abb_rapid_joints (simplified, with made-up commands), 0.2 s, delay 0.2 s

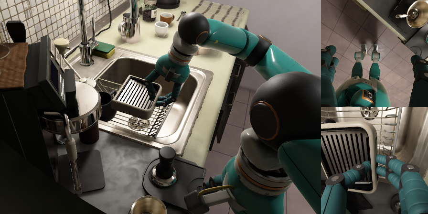R joints 8 91 42 111 -95 102 50, 419 -508 83, 26 -14 -96, -83 47 -29, 3, tips 0 -12 144, 12 8 146, -12 8 146. L joints 142 34 -76 81 -62 98 -8, 434 -67 184, 0 0 -100, 0 -100 0, 126, tips 0 75 145, 12 -74 147, -12 -74 147. Torso joints 392. Camera 605 73 565, -25 -72 -64, -96 25 9
T_ROB_R: MoveAbsJ [8.3,90.6,42.0,110.8,-95.1,102.3,50.4], v10, fine, tool0;
T_ROB_R: g_MoveTo 3.5;
T_ROB_R: Set_thumb [0.0,-12.2,144.0];
T_ROB_R: Set_index [11.5,8.4,146.0];
T_ROB_R: Set_middle [-11.5,8.4,145.9];
T_ROB_L: MoveAbsJ [142.5,33.8,-76.3,81.3,-62.1,98.4,-8.5], v10, fine, tool0;
T_ROB_L: g_MoveTo 126.1;
T_ROB_L: Set_thumb [0.0,75.1,145.4];
T_ROB_L: Set_index [11.5,-74.0,146.6];
T_ROB_L: Set_middle [-11.5,-74.1,146.5];
Set_torso [391.6];

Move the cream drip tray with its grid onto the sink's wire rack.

T_ROB_R: MoveAbsJ [5.4,86.6,42.8,108.8,-100.1,101.1,48.4], v80, fine, tool0;
T_ROB_R: g_MoveTo 0.0;
T_ROB_R: Set_thumb [0.0,14.7,128.3];
T_ROB_R: Set_index [11.5,-12.9,134.8];
T_ROB_R: Set_middle [-11.5,-12.9,134.8];
T_ROB_L: MoveAbsJ [142.6,33.8,-76.2,81.3,-62.0,98.5,-8.4], v10, fine, tool0;
Set_torso [390.6];
